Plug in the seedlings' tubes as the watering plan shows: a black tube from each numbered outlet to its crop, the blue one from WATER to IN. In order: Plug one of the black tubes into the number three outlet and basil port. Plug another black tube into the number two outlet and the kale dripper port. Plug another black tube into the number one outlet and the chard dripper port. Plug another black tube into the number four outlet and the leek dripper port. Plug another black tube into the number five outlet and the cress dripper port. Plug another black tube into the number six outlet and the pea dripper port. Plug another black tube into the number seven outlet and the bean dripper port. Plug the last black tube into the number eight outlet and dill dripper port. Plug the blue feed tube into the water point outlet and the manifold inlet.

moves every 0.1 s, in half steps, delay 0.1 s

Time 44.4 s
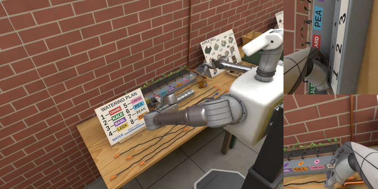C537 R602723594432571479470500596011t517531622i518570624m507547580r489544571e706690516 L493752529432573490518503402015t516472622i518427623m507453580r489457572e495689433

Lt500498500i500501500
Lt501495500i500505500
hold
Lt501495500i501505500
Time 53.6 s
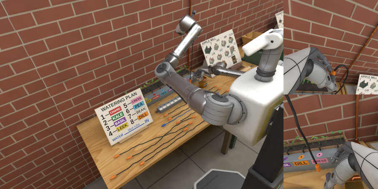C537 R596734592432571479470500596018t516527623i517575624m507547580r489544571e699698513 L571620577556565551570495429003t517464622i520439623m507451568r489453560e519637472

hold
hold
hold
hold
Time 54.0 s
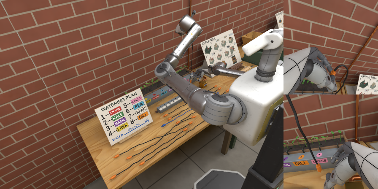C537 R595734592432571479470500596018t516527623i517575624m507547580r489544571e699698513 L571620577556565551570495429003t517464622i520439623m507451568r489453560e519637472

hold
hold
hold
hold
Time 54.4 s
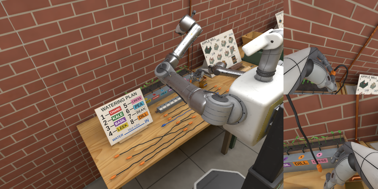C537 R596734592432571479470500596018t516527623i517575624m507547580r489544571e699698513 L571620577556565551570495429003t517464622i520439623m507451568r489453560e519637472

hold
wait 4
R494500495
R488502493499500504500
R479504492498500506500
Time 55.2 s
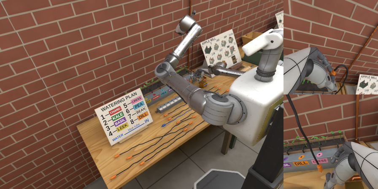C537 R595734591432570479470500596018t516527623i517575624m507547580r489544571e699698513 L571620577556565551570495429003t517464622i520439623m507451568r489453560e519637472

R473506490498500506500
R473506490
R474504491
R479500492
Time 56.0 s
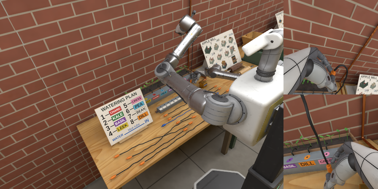C537 R586736589430568478470500595018t516527623i517575624m507547580r489544571e693702513 L571620577556565551570495429003t517464622i520439623m507451568r489453560e519637472

hold
R500496497t500503500i500498500
Rt501506500i501495500
Ri501495500
Rt501506500i501495500
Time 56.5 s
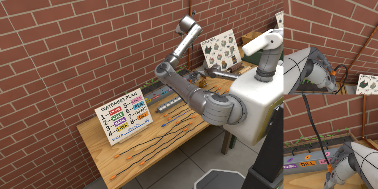C537 R586736589430568478470500595013t516530623i518572624m507547580r489544571e693703513 L571620577556565551570495429003t517464622i520439623m507451568r489453560e519637472

Rt501506500i500495500
Rt501506500i500495500
Rt501506500i500495500
Rt501506500i501494500
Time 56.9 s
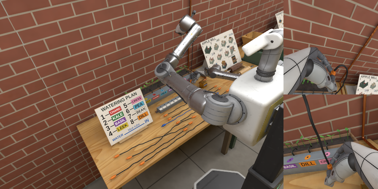C537 R586736589430568478470500595003t517537623i518567624m507547580r489544571e693703513 L571620577556565551570495429003t517464622i520439623m507451568r489453560e519637472

Rt501505498i501495498
Rt501512495i502487493m500500498r500500497
Rt502520490i504480487m500500496
Rt502523489i504478487r500500497
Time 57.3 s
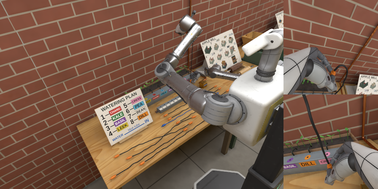C537 R586736589430568478470500595000t518539622i519564624m507547579r489544570e693703513 L571620577556565551570495429003t517464622i520439623m507451568r489453560e519637472

Rt502523489m500500497r500500497
Rt503523489i504479488m500500497r500500497
Rt502523490m500500497r500500497
Rt503523490m500500497r500501497
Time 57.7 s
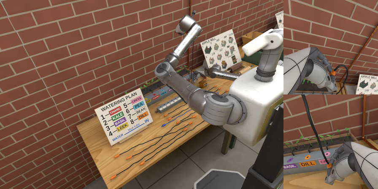C537 R586736589430568478470500595000t518539622i519564623m507547574r489544566e693703513 L571620577556565551570495429003t517464622i520439623m507451568r489453560e519637472

Rt503523489m500500497r500501497
Rt503523489m500500497r500501497
Rt503523489m500500497r500501497
Rt503523489m500501498
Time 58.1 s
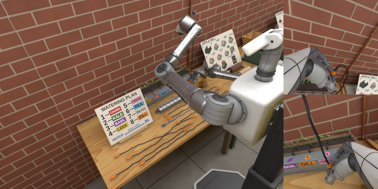C537 R586736589430568478470500595000t518539622i519564623m507547570r489545562e693703513 L571620577556565551570495429003t517464622i520439623m507451568r489453560e519637472

R498496496t503523489m500501498r500501499 L498504493
R494496495t503523489m500502499r500501499 L494510491
R489494494500500497500t503523489 L490518487500500497500
R485492494499502494500t503523489 L485526486499498494500
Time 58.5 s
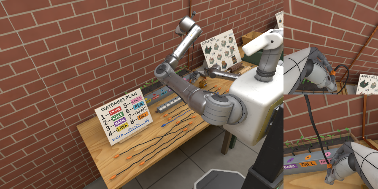C537 R585736589430568478470501596001t518539622i519564623m507549568r489546560e692703513 L570622576556565551570495429003t517464622i520439623m507451568r489453560e518640471

R482490494499502494500t503523489 L483536482499498494500
R480490493499502494500t503523489 L481544478499500494500
R477490490499502492500t503523489 L476552475499500494500
R473490490499502492500t503523489 L473560472498500493500e468550473
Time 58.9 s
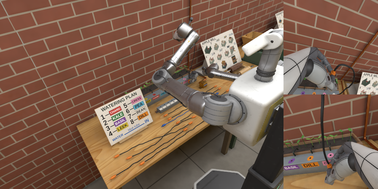C537 R582735588433571478472503596001t518539622i519564623m507549568r489546560e689703514 L567630573558563551571492430003t517464622i520439623m507451568r489453560e515647469

R468486489499502492500t503523489 L468570469496498492500
R464486488498502489500t503523489 L468576466497498490500
R462484487498502486500t503523489 L466578465497500490500
R460482487498502486500t502523489 L468578466497500490500
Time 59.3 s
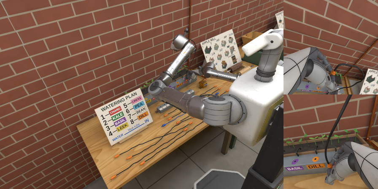C537 R574732586439576478474507596001t518539622i519564623m507549568r489546560e681703516 L560648566562560551571485431003t517464622i520439623m507451568r489453560e506664459

R455482486498504486500t502523489 L467578468497498490500
R451482486498504486500t502523489 L468580466497498490500t503490496e477564450
R449478484498504483500t502523489 L466580465499500492500
R446478482498504483500t502523489i504479489 L465578466499500492500t503490496
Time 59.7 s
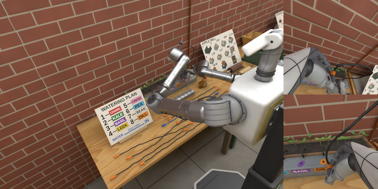C537 R564729583447582478478511597001t518540622i519564623m507549568r489546560e670701520 L553665559565556551570480432003t517464622i520439623m507451568r489453560e501679448

R446480485498504486500t502523489 L466578465497498490500
R451482486498502486500t502523489 L466578465497498490500
R455482486498502489500t502523489 L468580466497498490500t503490496e488548443
R458486486499504492500t503523489i503479488 L468578466497498490500t503490496
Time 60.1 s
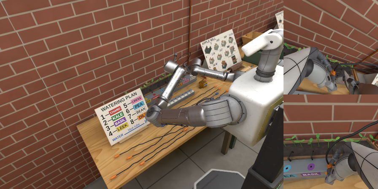C537 R554726581454586478481515597001t518540622i520564624m507549568r489546560e658698523 L546683552568552551570473433003t517464622i520439623m507451568r489453560e499691436

R460488487499504494500t503523489 L468578466497500490500t503490496
R464490488501502496500t503523489e460484507 L467578468497500490500
R468490489501502498500t503523488 L467580468496498492500
R474494491502502501500t503523488 L468580466499498492500t503490496
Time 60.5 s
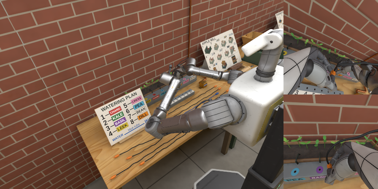C537 R546724579457587478484516597001t518540622i519564623m507549568r489546560e652696524 L539698547571549550568468434003t517464622i520439623m507451568r489453560e498698426

R476496492501502506500t503523488 L468578466499498492500t503490496
R479496492501502508500t503523488 L467576468498498493500t503489496i501510495e498526449
R483498492503502510500t503523488 L472572471498498496500t503486495i502512493e498520456
R488502493504500511500t503523489 L475568474t503490497i501509496
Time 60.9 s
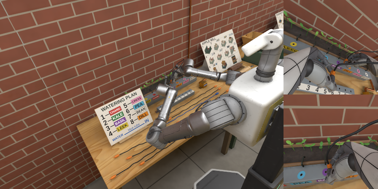C537 R541724577452585480485514598001t518540622i519564623m507549568r489546560e648697523 L532717539573546551567463436003t517464622i519440623m507451568r489453560e498707411

R489504494505500514500t503523489 L480560477500498503500t503487495i502511494
R494504495504502515500t503523488 L484552481503498510500t503489496i501510495
R498506496504502515500t503523488 L489544484504498515500t503486495i502512494
R501504498504500515500t503523488 L493538490504498518500t503484494i502514493
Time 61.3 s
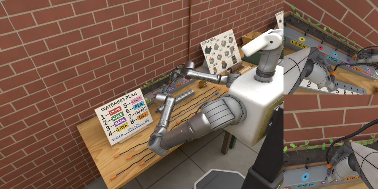C537 R538725577445581482484510598001t518540622i519564623m507549568r489546560e648701521 L528728535571548552569467436003t517464622i519440623m507451568r489453560e499710406

R501506498504500515500t503523489 L496530495506500522500t503481493i503516491
R501504498502500514500t503523489 L501522496506500525500t504479491i504518489
R500504497502500511500t503523489 L502514497506500525500t504477490i504520488
R500502497503500510500t503523488 L504510501506500522500t504479491i504519489
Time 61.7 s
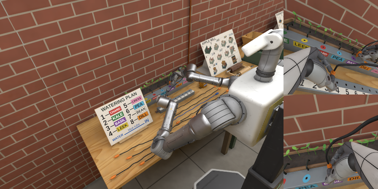C537 R538726577436575484483507598001t518540622i519564623m507549568r489546560e651705517 L527734535560558554574483435002t517463623i519440623m507451568r489453560e504715403

R500502497504500508500t503523488 L504506501504498518500t503485494i502514493m500500499r500500499
R501502498502500507500t503523488 L503504500504498515500t503490496i502509496
R501500498501500506500t503523489 L503502500503500512500t503490496
R500500497501500506500t503523489 L503502500501500508500t503490496
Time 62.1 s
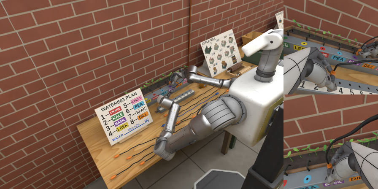C537 R538727577432572485482504598001t518540622i519564623m507549568r489546560e652707515 L527736535553564556576494435002t517464623i519440623m507451567r489453559e507717403

Rt503523489 L503500500502500504500r500500501
Rt503523488
Rt503523488
Rt503523488
Rt503523489
Rt503523489
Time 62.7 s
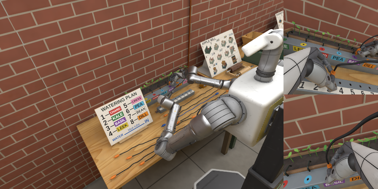C537 R537727577431571485482504598001t518540622i519564623m507549568r489546560e652708514 L527737535552564556576496435002t517464622i520440624m507451567r489453560e508718403

Rt503523489
Rt503523488 L501498498
Rt503523488
Rt503523489
Rt503523489
Rt503523489
Rt503523488
Rt503523488
R503498500t503523489 L501500498499500502500
R503500500501500498500t503523489i504479489 L503502500496500502500
R503502500t503523489 L503502500496498502500
R501504498t503523488 L501502498496498502500e494494511
R502504497t503523488 L501504498496498502500
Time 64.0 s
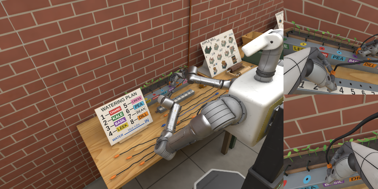C537 R538727577432572485482503598001t518540622i519564624m507549568r489546560e652708514 L527737535551566555577495436002t517464622i520440624m507451567r489453560e507717404

R502504497501498498500t503523488 L501504498496500502500
R501502498t503523488 L501504498
R501500498500500500500t503523488
R501500498t503523488 L501500498
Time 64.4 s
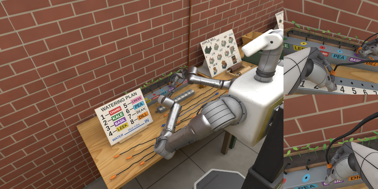C537 R538729577432572485482503598001t518540622i519564624m507549568r489546560e653708514 L527739535550568554577495436002t517464622i520440624m507451567r489453560e507717405

Rt503523488 L501500498
Rt503523488
Rt503524488
Rt503524488
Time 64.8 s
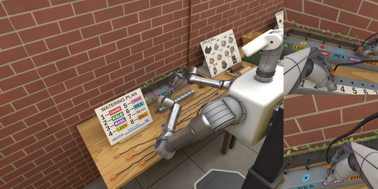C537 R538729577432572485482503598001t518540622i519564624m507549568r489546560e653708514 L527739535550568554577495436002t517464622i520440624m507451567r489453560e507717405

Rt503523488
Rt503523488
R500498497t503523488 Lt503490496i501509495m500500501
R500500497502498501500t503524488 L500498497t504490496
Rt503524488 L500500497t503490496
R501502498t503523488 Lt503490497
Rt503523488 L501502498t503490497
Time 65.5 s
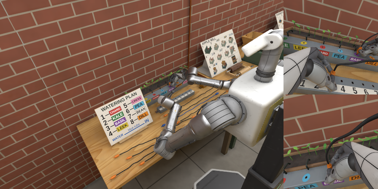C537 R538729577432572485481503598001t518540622i519564624m507549568r489546560e653708514 L527739535550568554577495436003t517464622i519440623m507451568r489453560e507717405

R501502498t503523488 L501504498t503490496
R501502498t503524488 Lt503490496
R501502498t503524488 L501502498t503490496
R501502498t503523488 L501502498t503490496i501508496
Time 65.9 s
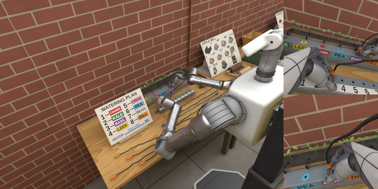C537 R538730577432572485481503598001t518540622i519564624m507549568r489546560e653709514 L527740535550568554577495436003t517464622i519440623m507451568r489453560e507717404

Rt503523488 Lt503489496
Rt503523488 L501500498t503490497i501508496
Rt503523488 Lt500493498i501507497
Rt503524489 Lt499504502i499496503m500502509r500503508
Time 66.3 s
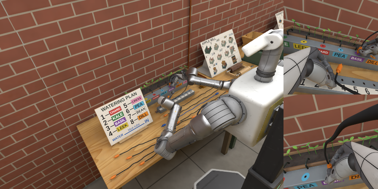C537 R538730577432572485481503598001t518540622i519564624m507549568r489546560e653709514 L527741535550568554577495436000t519457620i520445621m507451568r489453560e508717404

Rt503524489 Lt500501502i500499503m500502512r500503511
Rt503524488 Lt500499502i500501502
Rt503524488
Rt503524488 Lt500496500i500504499
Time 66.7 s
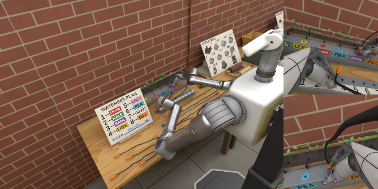C537 R538730577432572485481503598001t518540622i519564624m507549568r489546560e653709514 L527741535550568554577495436000t518458622i520444624m507453579r489456571e508717404

Rt503524488 Lt501495500i501505499
R501498498t503524488 Lt501495500
Rt503524488 Lt501494499i501504498
Rt503524488 Lt501494498i501505497
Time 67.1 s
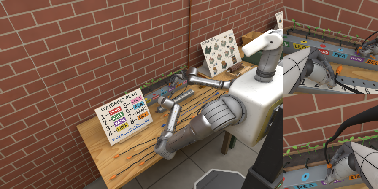C537 R538730577432572485481503598001t518540622i519564624m507549568r489546560e653709514 L527741535550568554577495436000t518456624i520444625m507453580r489456571e508717404

Rt503524488 Lt502485493i502514491m500500498r500500498
Rt503524488 Lt503478488i504521485m500500496r500500497
Rt503524488 Lt503475486i504524482r500500497
Rt503524488 Lt503476487i504523483m500500497r500500497
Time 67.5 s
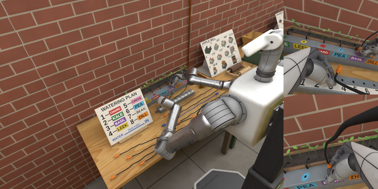C537 R538730577432572485481503598001t518540622i519564624m507549568r489546560e653709514 L527741535550568554577495436000t519454622i520445624m507453577r489456569e508717404

Rt503524488 Lt503476488m500500497r500500497
Rt503524488 Lt503477488m500500497r500500497
Rt503524488 Lt503477488m500500497r500499497
Rt503524488 Lt503477488m500500497r500499497
Rt503524488 Lt503477488m500500497r500499497
Rt503524488 Lt503477488m500500497r500499497
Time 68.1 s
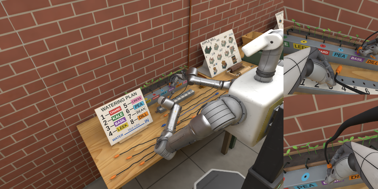C537 R538730577432572485481503598001t518540622i519564624m507549568r489546560e653709514 L527741535550568554577495436000t519454622i520445624m507453571r489455563e508717404

Rt503524488 Lt503477488m500499497
Rt503524488 Lt503477488r500499498
Rt503524488 Lt503477488r500499499
Rt503524488 Lt503477488
Rt503524488 Lt503477488
Rt503524488 Lt503477488
Rt503524488 Lt503477488
Rt503524488 Lt503477488
Rt503524488 Lt503477488
Rt503524488 Lt503477488
Rt503524488 Lt503477488
Rt503524488 Lt503477488
Rt503524488 Lt503477488
Rt503524488 Lt503477488
Rt503524488 Lt503477488
Rt503524488 Lt503477488
Rt503524488 Lt503477488
Rt503524488 Lt503477488
Rt503524488 Lt503477488
Rt503524488 Lt503477488
Rt503524488 Lt503477488
Rt503524488 Lt503477488
Rt503524488 Lt503477488
Rt503524488 Lt503477488
Rt503524488 Lt503477488
Rt503524488 Lt503477488
Rt503524488 Lt503477488
Rt503524488 Lt503477488
Rt503524488 Lt503477488
Rt503524488 Lt503477488
Rt503524488 Lt503477488
Rt503524488 Lt503477488
Rt503524488 Lt503477488
Rt503524488 Lt503477488
Rt503524488 Lt503477488
Rt503524488 Lt503477488
Rt503524488 Lt503477488
Rt503524488 Lt503477488
Rt503524488 Lt503477488
Rt503524488 Lt503477488
Rt503524488 Lt503477488
Rt503524488 Lt503477488
Rt502524488 Lt503477488
Rt502524488 Lt503477488
Rt502524488 Lt503477488
Rt502524488 Lt503477488
Rt502524488 Lt503477488
Rt502524488 Lt503477488
Rt502524488 Lt503477488
Rt502524488 Lt503477488
Rt502524488 Lt503477488
Rt502524488 Lt503477488
Rt502524488 Lt503477488
Rt502524488 Lt503477488
Rt502524488 Lt503477488
Rt502524488 Lt503477488
Rt502524488 Lt503477488
Rt502524488 Lt503477488
Rt502524488 Lt503477488
Rt502524488 Lt503477488
Rt502524488 Lt503477488
Rt502524488 Lt503477488
Rt502524488 Lt503477488
Rt502524488 Lt503477488
R501504498t502524488 Lt503477488
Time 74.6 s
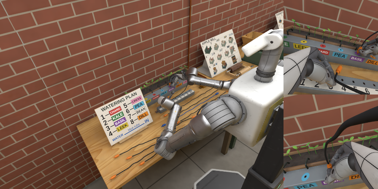C537 R538730577432572485481503598001t518540622i519564624m507549568r489546560e653709514 L527741535550568554577495436000t519454622i520445624m507452568r489453560e508717404

R501510498t502524488 Lt503477488
R501514498t502524488 Lt503477488
R501516498t502524488 Lt503477488
R501518498t502524488 Lt503477488
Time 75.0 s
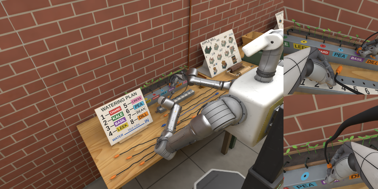C537 R538732577432572485481502598001t518540622i519564624m507549568r489546560e652709513 L527741535550568554577495436000t519454622i520445624m507452568r489453560e508717404

R501522498t502524488 Lt503477488
R500526500t502524488 Lt503477488
R498528499t502524489 Lt503477488
Rt502524489 Lt503477488
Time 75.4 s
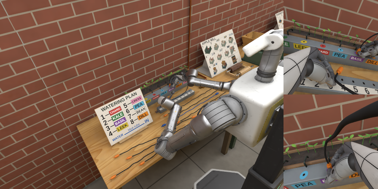C537 R538733577432571485481502598001t518539622i519564623m507549568r489546560e652710513 L527740535550568554577495436000t519454622i520445624m507452568r489453560e508717405

Rt502523490i504479488 Lt503477488
Rt502523490 Lt503477488
Rt502523490 Lt503477488
Rt502523490 Lt503477488
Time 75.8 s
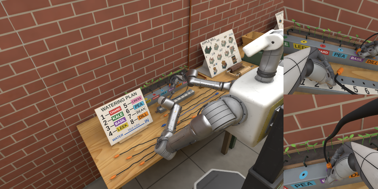C537 R538734577432571485481502598001t518539622i520564623m507549568r489546560e652710513 L527741535550568554577495436000t519454622i520445624m507452568r489453560e508717405

R500516497t503523490 Lt503477488
Rt503523490 Lt503477488
Rt503523490 Lt503477488
Rt503523490 Lt503477488
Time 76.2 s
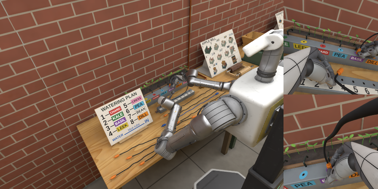C537 R538734577432572485481502598001t518539622i520564623m507549568r489546560e652710513 L527740535550568554577495436000t519454622i520445624m507452568r489453560e508717405

Rt503523490 Lt503477488
Rt503523490 Lt503477488
Rt503523490 Lt503477488
Rt503523490 Lt503477488
Rt503523490 Lt503477488
Rt503523490 Lt503477488
Rt503523490 Lt503477488
Rt503523490 Lt503477488
Rt503523490 Lt503477488
Rt503523490 Lt503477488
Rt503523490 Lt503477488
Rt503523490 Lt503477488
Rt503523490 Lt503477488
Rt503523490 Lt503477488
Rt503523490 Lt503477488
Rt503523490 Lt503477488
Rt503523490 Lt503477488
Rt503523490 Lt503477488
Rt503523490 Lt503477488
R500512497t503523490 Lt503477488
R500502497t503523490 Lt503477488
R500498497t501513495i501488494 Lt502480490i504520486r500500501
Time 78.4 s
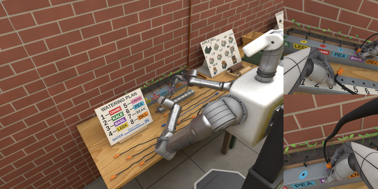C537 R538734577432572485481502598001t518539622i520564623m507549568r489546560e652710513 L527741535550568554577495436000t519454622i520445624m507452568r489453560e508717405

R500496497t500501499i500499499 Lt500494496i501505494m500501504r500502504
Rt500499500i500501500 Lt497514500i498486499m500503507r500503508
Lt496522501i497478500m499501510r500500507
Rt500499500i500501500 Lt497520501m499500508r500501506
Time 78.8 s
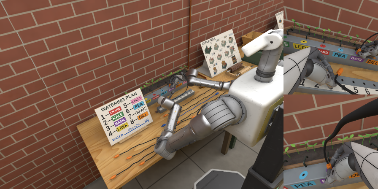C537 R538733577432572485481503598003t518538622i520565623m507549568r489546560e652710513 L527741535550568554577495436005t517465622i518433623m507454575r489456567e508718404

Lr500501504
Rt499495500i500504500
Rt499494500i499506500m500499505r500498505 Lm500500501
Ri498505500m500498508
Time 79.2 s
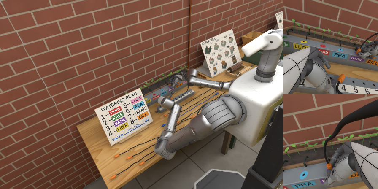C537 R538733577432572485481503598009t517534622i520569623m507549569r489546561e652710513 L527741535550568554577495436022t515476622i517423624m506453580r489457571e508717404

Ri498501500m500498508r500500507
Rm500500506r500499506 L501496498
Rm500500504r500499505 L501492498
Rr500499503 L500484497
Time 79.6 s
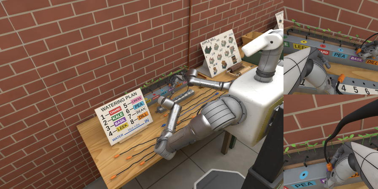C537 R538733577432572485481503598011t517531622i518571623m507547578r489544569e652710513 L527740535550568554577495436022t515476622i517423624m506453580r489457571e507717404

Rm500500502r500500502 L500476493
L500468487
L498458476
L496450462
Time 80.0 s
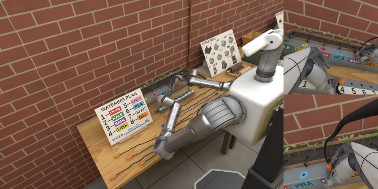C537 R538733577432572485481503598011t517531622i518571623m507547580r489544571e652710513 L527733533550568554577495436022t515476622i517423624m506453580r489457571e505716403

L494448445
L492446437e462480457
L493446430e462476451
L492450431
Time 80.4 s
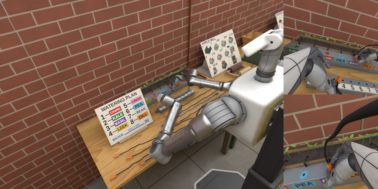C537 R538733577432572485481503598011t517531622i518571623m507547580r489544571e652710513 L525722520549568554577495436022t515476622i517423624m506453580r489457571e498713393

L494458441
L496468455
L498478469
L499486482
